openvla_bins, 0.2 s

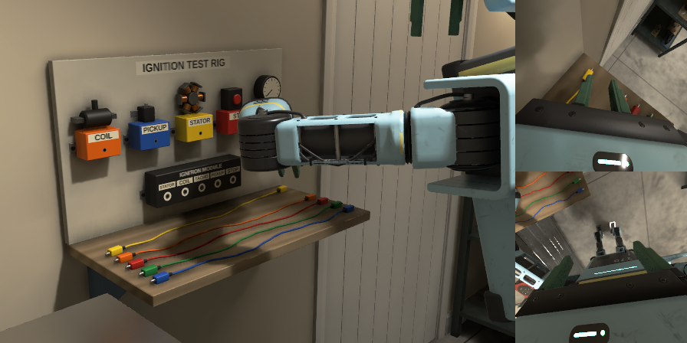R 365 -291 1172, 0 96 27, 81 -15 56, 110. L 81 1 1467, 22 57 79, 94 7 -32, 30. Camera 1383, 0 -96 -26

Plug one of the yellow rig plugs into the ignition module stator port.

128 128 128 128 128 128 255 124 128 134 128 128 128 69
